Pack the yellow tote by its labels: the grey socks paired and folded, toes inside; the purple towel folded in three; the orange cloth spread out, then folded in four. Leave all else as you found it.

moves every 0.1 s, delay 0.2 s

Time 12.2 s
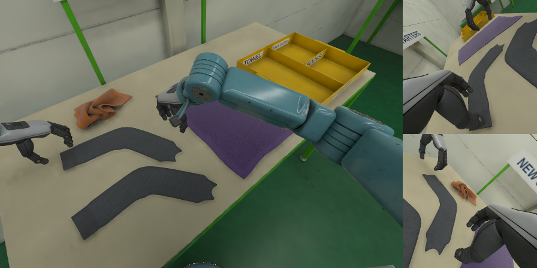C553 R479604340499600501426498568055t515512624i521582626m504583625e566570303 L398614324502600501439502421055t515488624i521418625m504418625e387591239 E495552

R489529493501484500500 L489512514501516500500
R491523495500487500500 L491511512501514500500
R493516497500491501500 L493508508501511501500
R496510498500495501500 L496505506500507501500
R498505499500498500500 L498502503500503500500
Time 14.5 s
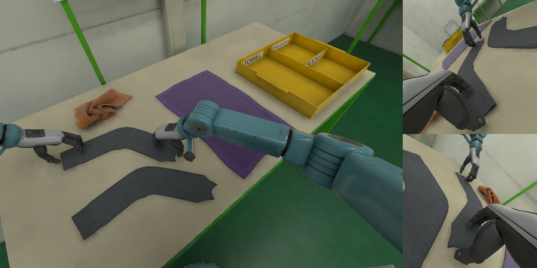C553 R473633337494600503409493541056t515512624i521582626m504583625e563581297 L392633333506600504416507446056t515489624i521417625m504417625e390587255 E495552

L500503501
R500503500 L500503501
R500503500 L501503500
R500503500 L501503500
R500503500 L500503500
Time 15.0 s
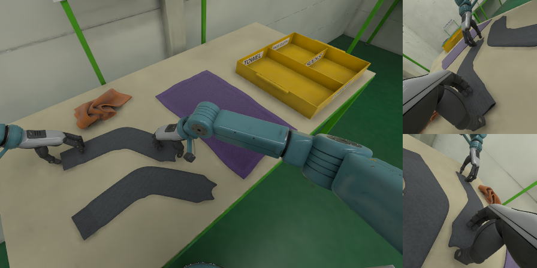C553 R473634338494600503409493541056t515512624i521582626m504583625e563582297 L392634333506600504416507446056t515489624i521417625m504417625e391587255 E495552

R500504500
Lt500499500
hold
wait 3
R500504501500501500500t500506500i500495500m500495500 L501504500499500500500t500495500i500505500m500505500
R500504501499501499500 L501504500499500501500
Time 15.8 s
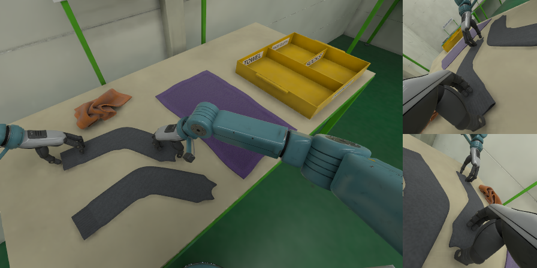C553 R473635338494600503409493541056t515511624i521582626m504583625e562582297 L392635333505600504416506446056t515489624i521417625m504417625e391587255 E495552

R499504501499501498500i500495500 L502504500499500501500i500505500
R498504502i500495500m500496500 L502504501499500501500t500495500i500505500m500504500
R497504502t500505500i500495500m500496500 L503504502i500505500m500504500
R497503502i500494500m500496500 L503503502t501500500m500504500
R497503502i500494500m500496500 L503503502i500504500m500504500
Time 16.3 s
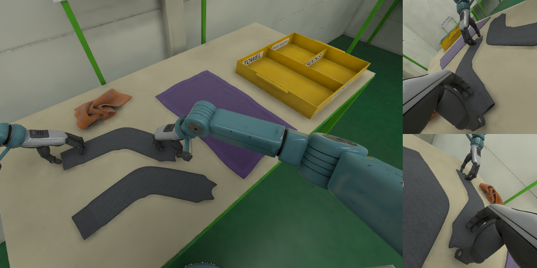C553 R472635338497600502409496542048t515513624i521575626m504577625e561581297 L392635333502600502416503446049t515488624i521424625m504423625e391587256 E495552

Rt500505500i500494500m500496500 L503503502i500504500m500504500
R498504502t500506500i500494500m500496501 L503503502501500498500i500504500m500504500
R497504502500500501500i500494500m500496501 L503503502i500504500m500504500
R497504502i500494500m500496500 Li500504500m500504500
R497504502t501506500i500494500m500495500 L503504502t500497500i500504500m500504500
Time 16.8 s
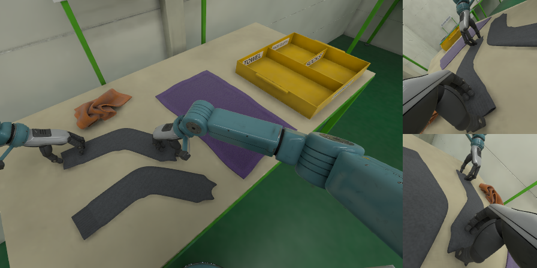C553 R471635339496600502409496542040t515514624i521567626m504570625e559581298 L393635334503600503416504446046t515491624i521430625m504430625e391588257 E495552

R497504502501500501500t501507500i500493500m500495500 L503504502i500504500m500504500
R497504501501500502500i500493500m500495500 L503504502i500504500m500504500
R498504501t500507500i500493500m500495500 L503503502501500498500i500504500m500504500
R498504502t500508500i500492499m500495500 L503503502i500504500m500504500
R497504502501500501500t500508500i500492499m500495500 L503504502501500498500i500504500m500504500
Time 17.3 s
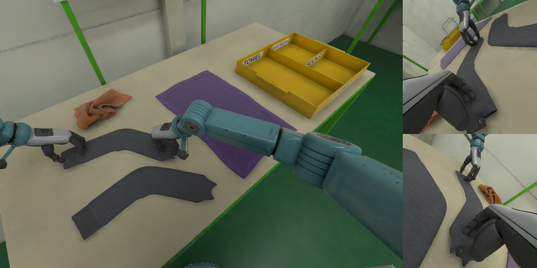C553 R469635339495600502409495542029t515517625i521558626m504563625e558581298 L395635335503600502416504446041t515492624i521436625m504435625e392588257 E495552

R497504502501500502500t500509500i500493499m500495500 L503504502501500498500i500504500m500504500
Rt500509500i500494499m500495500 L503504502501500497500i500505500m500504500
R498505502501500502500t501509499m500495500 L503504502501500497500i500505500m500504500
R497505502501500503500t501510499m500495500 L503504502501500497500i500505500m500504500
R498505502501500503500t500510499m500494499 L503505502502500497500i500505500m500504500
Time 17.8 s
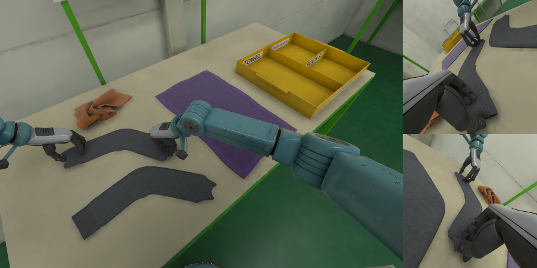C553 R468634340493600503409493542013t515525625i521549625m504556626e557581298 L396635336506600504416507446036t515492624i521442625m504441625e392588257 E495552

R498505501m500494500 Li500505500m500504500
R498505501501501502500t500507500m500495500 L502505501501500497500i500505499m500504500
Rt500507500m500496500 Li500506499m500504500
R500505501t500508500 Lm500505500
Rt500509499 Li500504499m500505500
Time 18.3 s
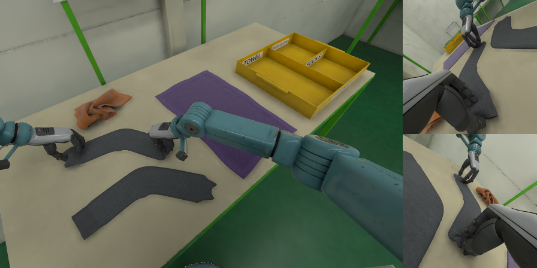C553 R467634341490599505410489542001t515532625i521548625m504548626e557582297 L397634337509599505417510446029t515492624i521449625m504447625e393588258 E495552

R500505501t501508498i499496499m500497499 Lm500505500
R500502502500500499500t501514496i499492497m500495498 L501502502500500500500t501487500i500502499m500501499
R499497504499500497500t502520493i498488495m500493496 L501497503499500501500t501481499i499505498m500502498
R498488507498500495500t502521492i498487494m501493496 L500488506498500503500t501476497i499509496m500503497
R498478508497500494500 L499478507497500505500t501482497i499509496m500505498
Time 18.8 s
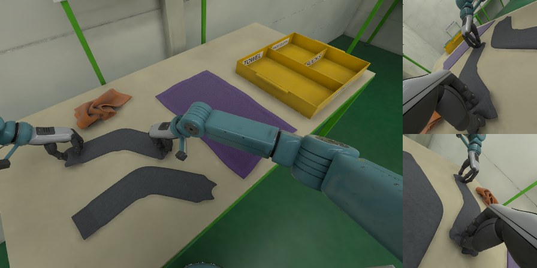C553 R467634341491599504410490542000t515535626i521549625m504548626e557582297 L397634337508600505417509446017t515486624i521454624m504453625e393588258 E495552

R499470507497500495500 L500470506497500505500t501488498m500505499
R501465506498500496500 L502465504498500504500t501490498i498505498
R503461504t503521493 L504461501t501489498
R506460501500499499500 L507460496t501488497
R511465494500497500500 L512465487499498500500t501488497
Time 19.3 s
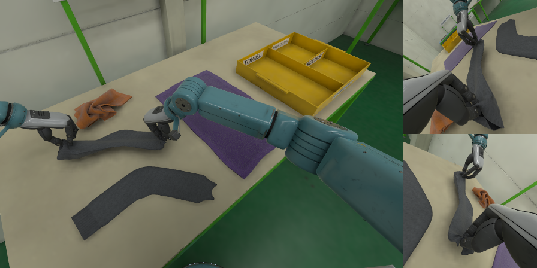C553 R467621344499600500409499542000t514535625i517549625m505547626e554574301 L397620339501600501416501445000t516471623i521457623m504457623e391584261 E495552

R515471487499496500500e521489506 L516471479499496500500i500507497
R518476482500495500500 L518477472500495499500
R518480480500494500500 L519480470500494499500
R514485483499495500500 L516485476500495499500
R510490488499497500500 L511490484500497500500
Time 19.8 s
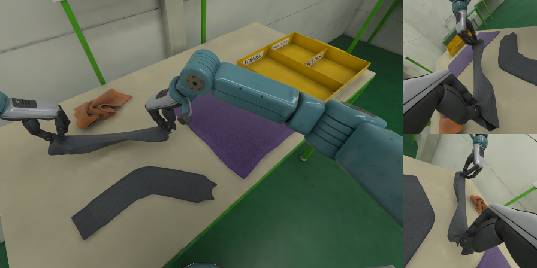C553 R474604338499600501407499536000t514535625i517549625m505547626e562568305 L405604329500600501420501441000t515471623i519457623m504457623e387584255 E495552

R505496494 L505496492
L502499497
L500500500499500499500
hold
L500500500
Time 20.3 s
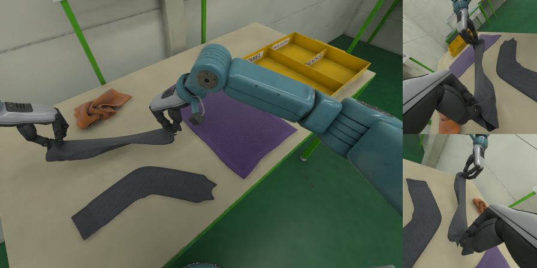C553 R478601334499600500406499533000t514535625i517549625m505547626e568567305 L409600323500600501422501437000t515471623i519457623m504457623e386586248 E495552

hold
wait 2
R505500497500498500500 L505501495500499500500
R510501494500497499500 L512501488500498501500
R518501489500495499500 L520502478500496501500
R523503486500494499500 L526503471500495500500
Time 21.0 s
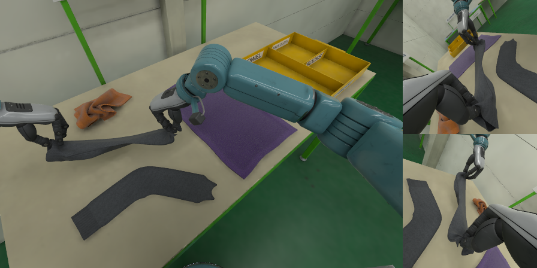C553 R478601333499600500405499532000t514535625i517549625m505547626e569567304 L409600323501600500423501437000t515471623i519457623m504457623e386586248 E495552

R524506483500494499500 L527506468500495500500e507515474
R521509482500495499500 L524510469499495501500
R515516480499497498500 L517516473498497501500
R510522480499499497500 L511522476497499502500
R507527480499499496500 L508526479497500502500
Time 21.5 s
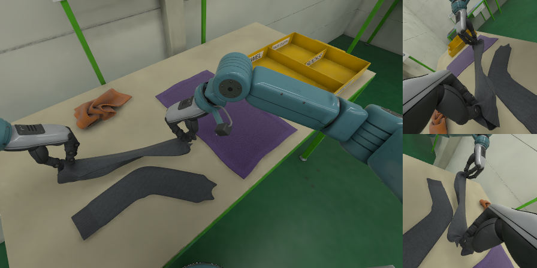C553 R489603326501600500403500523000t514535625i517549625m505547626e579569301 L421603309499600500428499431000t515471623i519457623m504457623e388592236 E495552

R506528481499499496500 L507528481497500503500
R504528482499500496500 L506528482497500503500
R504528483499500496500 L505528483497500503500
R503526484499500496500 L504526485497500503500e509505482
R504524486499500496500 L504524486497500502500
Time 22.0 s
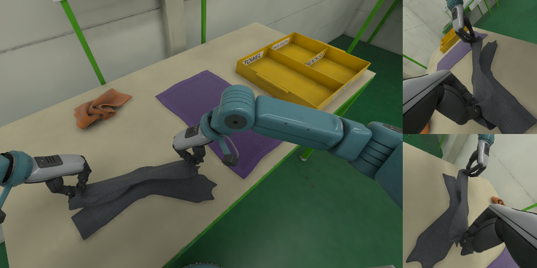C553 R493616316507600499403507521000t514535625i517549625m505547626e583575297 L426616297495600495429493430000t515471623i519457623m504457623e391596223 E495552

R503522487499500496500 L504522488497500502500
R503520489499500497500 L503520489498500503500
R503515492499500498500 L502515492499500502500
R503508495t503520493i502488495m500495497 L501509493499500501500t501489497i500506497
R502503497500500499500t502510497i503496499m499505500 L499504496t501496499i501495501m500491502
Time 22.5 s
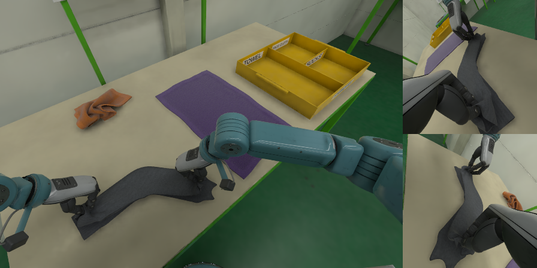C553 R495629309513599497403514521000t514535625i517549625m505547626e583580293 L428629290490599490430486430000t515471623i519457623m504457623e394598215 E495552

R502501499t501490499i503516502m499522501 L498501498t500510501i503475505m499474504
R503500500t501475499i502532501m500533500 L498499499t500519501i502461503m499466502
R503500500t501472499i501532500m500527500 L498499498t500521501i501465501m500468500
R503499499t500480500i501520499 L498499498i500480498
R502499499i501511499m500509499 L498499498t500506500i500491499m501490500
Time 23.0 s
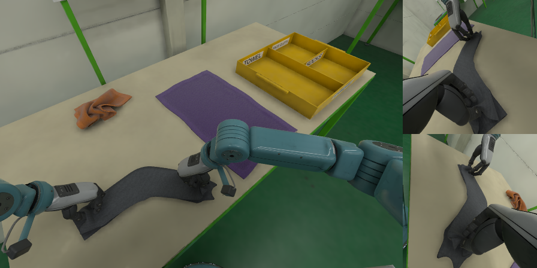C553 R496631307515599497403515521019t515528625i520560627m504565627e584581292 L427631288489599490430485430025t515477624i521437627m503436627e395597212 E495552

R503498499500500501500t500498500 L498498498501500499500m501496500
R504497499501500503500 L497497497502500498500i500498500
R507495498502500506500i500501500 L495495495504500496500
R509493498502500508500 L494493494506500494500
R509491498502500510500 L493492493507500493500
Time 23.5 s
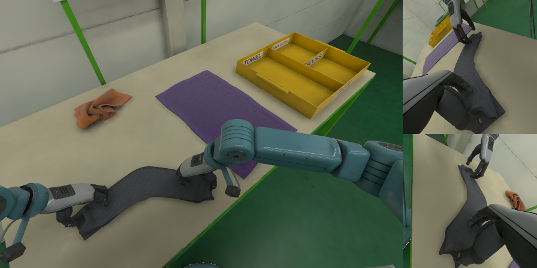C553 R498630307513599497403513521060t515509624i521584626m504584625e586581291 L426630287491599491430487430060t515491624i521416626m504416626e394596210 E495552

R509491498502500510500 L493492493507500493500
R507493499502500508500 L494493494505500495500
R505496499501500505500 L496495496504500496500
hold
R501499500500500501500
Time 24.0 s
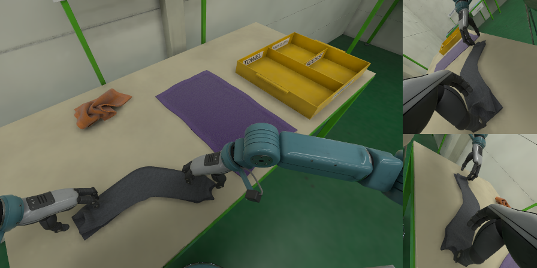C553 R502626306497600501402497521060t515509624i521584626m504584625e597580286 L423626284502600502429503430060t515491624i521416626m504416625e395594200 E495552

hold
R500500500
hold
hold
R500506499e501499501 L501506500
R501513498 L502512499
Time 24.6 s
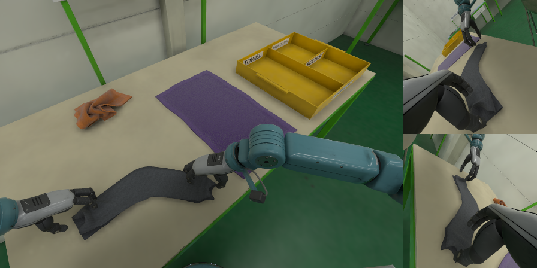C553 R502625306495600502402495521060t515509624i521584626m504584625e598580285 L423626284504600504429505430060t515491624i521416626m504416625e396593198 E495552

R501518498 L502517499
R501519498499501500500 L501518499
R501516499 L501516499e508504498
R501512499500500500500 L500512500e506504499
R500507499 L500506500e503502500
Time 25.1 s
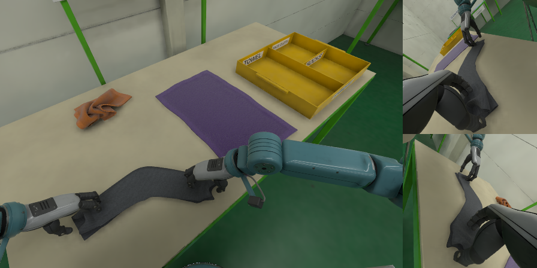C553 R502632305495600501403495522060t515509624i521584626m504584625e598581283 L423632283504600504429505430060t515491624i521416626m504416625e398594197 E495552

L500503500500501500500
R500503500
Rt500501500
hold
hold
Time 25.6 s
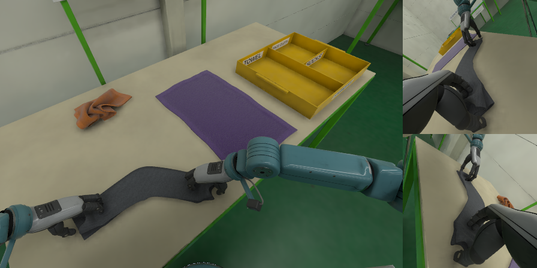C553 R502634305495600501403495522061t515509624i521584626m504584625e598582283 L423635284504600504428505430061t515491624i521416626m504416625e399595197 E495552

Rt500506500i500496500m500495500 Lt500495500i500505500m500505500
R500503500 L500503500499499500500
R499503501500500501500i500496500 L501503501m500505500
R498503501t500505500i500495500m500495500 L501503502t500495500i500505500m500505500
R498503501t500505500i500495500m500495500 L501503502t500495500i500505500m500505500
R497503501i500495500m500495500 L502503502i500505500m500505500
R497503501500500501500t500505500i500494500m500495500 L502503502t500495500i500505500m500505500
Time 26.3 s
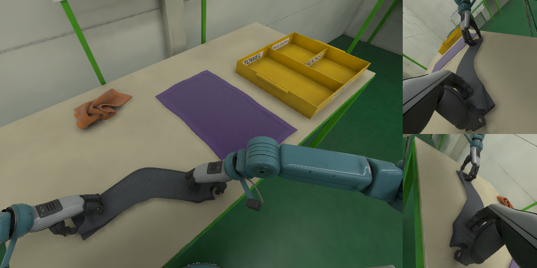C553 R502634305494600501403494522054t515511624i521580626m504580625e598582283 L424635284503600503429505430053t515489624i521420625m504421625e399596198 E495552

R497503501t500505500i500494500m500495500 L502503502t500495500i500505500m500505500
R498503501t500505500i500494500m500495500 L501503502500500500500t500495500i500505500m500505500
R498503501500500501500t500505500i500494500m500495500 L501503502t500495500i500506500m500505500
R497503501t500505500i500494500m500495500 L502503501t500495500i500506500m500505500
R497503501500500501500t500506500i500494500m500495500 L502503502500500499500t500495500i500506500m500505500
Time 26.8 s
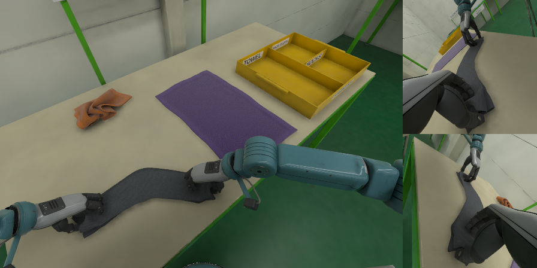C553 R500634305494600501403493522045t515513624i521573626m504573625e597583283 L425634285504600504429505430043t515484625i521426626m504427625e399596199 E495552

R497504501501500502500i500493500m500495500 L502503502t500495500i500506500m500505500
R498504501t500506500i500493499m500495500 L501503502t500494500i500506500m500505500
R498504501500500502500t500506500i500493499m500495500 L501503502501500499500i500507500m500505500
R497504501500500502500t500506500i500493500m500495500 L501503502t500494500i500507500m500505500
R497504501501500502500t500507500i500495500m500495500 L501503501t500494499i500507499m500505500
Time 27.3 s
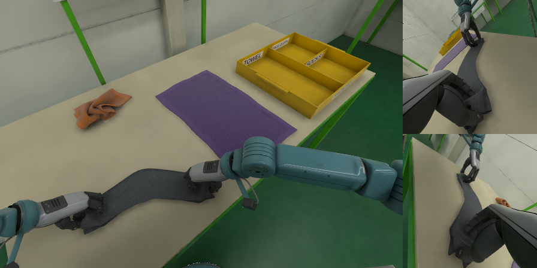C553 R499634306492600502403491522034t515516624i521564626m504566625e596583283 L426634286504600504429506430031t515480625i521434626m504434625e400597200 E495552

R497504501501500503500t500507500i500495500m500495500 L502504502501500499500t500493499i500508499m500505500
R497505501t500508500i500494500m500495500 L502504502t500493500i500508499m500505500
R498505501501501504500t500508500i500494500m500494500 L501503501501500498500m500505500
R497505500501501505500t500508500i500494500m500494500 L501503501501500498500t500495500i500506500m500505500
R498506500501500505500t500509500i500493499m500494500 L501504502502499498500t500494500i500506500m500505500
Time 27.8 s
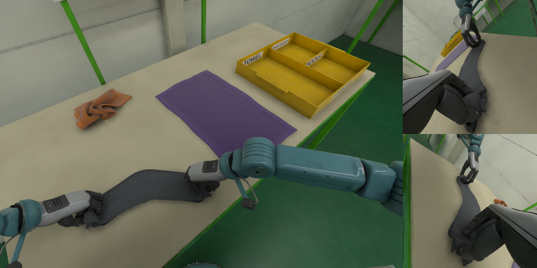C553 R497634306489599503403488521023t515519625i521556626m504559626e596584283 L427634287506600506429509430016t515473624i521443626m505441625e400597200 E495552

R498506501501500505500t501509499i500494498m500494499 L501504502502500498500t500493499i500506499m500505500
R498506501501500505500t501509499m500494499 L501504502502500498500t500493500i500506498m500505500
Rt501508499m500494499 L501504502501500498500t500493500m500505500
R499506500500500502500 Lt500493500m500505500
Rt500504500 Lt500493498i499503499m500502499
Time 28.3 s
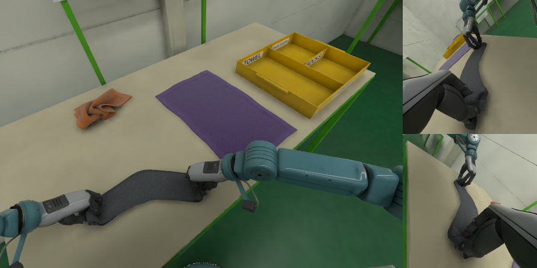C553 R496634307481598504404481522006t515528624i521548625m504551626e597585281 L428634288509599510429514430005t515468625i522449626m505448626e401598199 E495552

R500505501t501508498i499497499 Lt501486495i498508497m500505497
R499504501499500499500t501514496i499493497m501495497 L501503501t502480493i498512495m500507496
R498501501499500497500t502519494i499490496m501493496 L502498501499500501500t502479493i498513495
R496493501498499492500 L504489503496502504500
R493485501498498488500 L505481504494503506500
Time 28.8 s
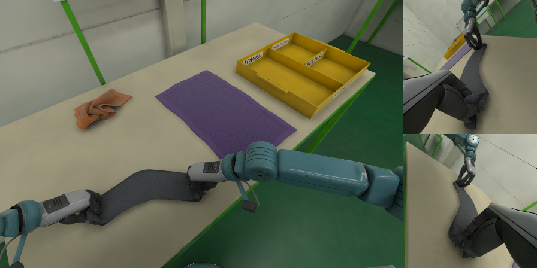C553 R496634307480598504404480521003t515531624i521549625m504549626e597585281 L428634288510599510430514430002t514467625i521450625m504450626e401598199 E495552

R487477502498497487500 L505480504494502507500
R483475501498495490500 L504484503495501505500e492501520
R483478501499495494500 L503491501497501503500e497501513
R487484501499496497500i497490496 L501496501
R492491501
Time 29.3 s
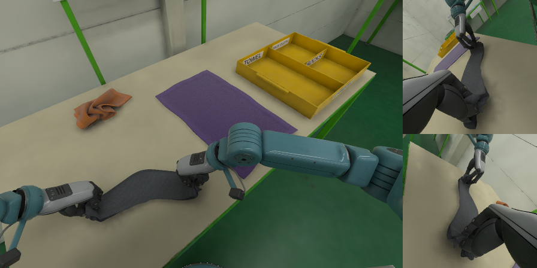C553 R491626307497600501402497517002t515531624i523548625m504548625e587581290 L430626289501600501427502432001t514467625i520451625m504451625e396597207 E495552

R497496500500499500500 L500500500
R500500500m500493497
Rt502518495
hold
Rt502519494i500489495
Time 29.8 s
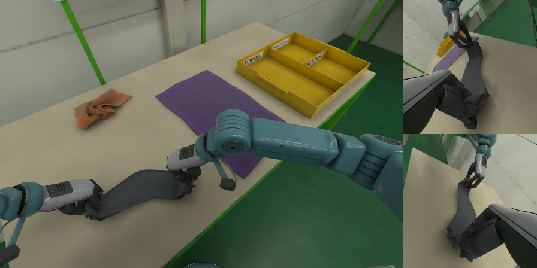C553 R488621307500600500401500513002t515531624i520548625m504548625e583579294 L430626290500600500426500432001t514467625i520451625m504451625e396598209 E495552

R499500500m502494497
R493498500500498500500
R484495501500495500500t501519494
R472495502500491500500
R464497502500488501500i495491496
